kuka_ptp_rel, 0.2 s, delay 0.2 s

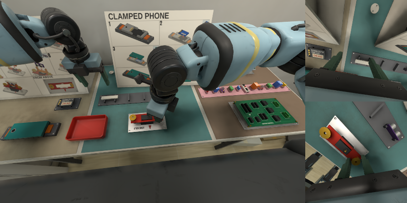R joints 131 24 -96 121 95 -83 37, 386 -52 53, -1 0 -100, 86 -51 0, 31. L joints 137 38 -104 95 -79 84 -126, 552 199 77, 0 0 -100, -1 -100 0, 80. Torso joints 320. Base. Camera 212 -7 406, 56 -6 -83, -10 -99 0

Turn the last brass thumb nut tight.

R: PTP_REL {A1 -0.57, A2 -0.02, A3 0.76, A4 -0.04, A5 -0.17, A6 -0.89, A7 -24.14}
L: PTP_REL {A1 -0.07, A2 0.01, A3 0.13, A4 -0.01, A5 -0.06, A6 0.09, A7 0.01}
